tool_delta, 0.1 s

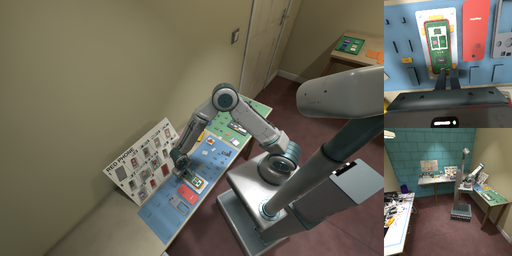R -124 947 403, 1 100 -1, -65 0 -76, 10. Base. Camera 985, -7 79 62, 100 8 0

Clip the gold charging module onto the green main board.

R500500501500500500499 B500500500
